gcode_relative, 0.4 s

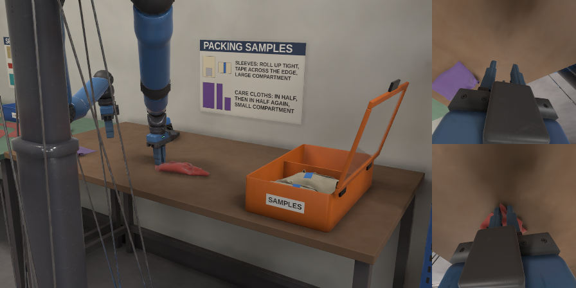R 496 138 14, 5 -1 -100, 100 2 5, 15. L 411 328 122, 9 0 -100, -70 -71 -6, 34. Base. Camera -800 -984 560, 81 53 -27, 55 -84 0

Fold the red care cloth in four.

T1 G91 G1 X0.0 Y0.0 Z0.0 A-0.1 B0.1 C0.0 S7.5
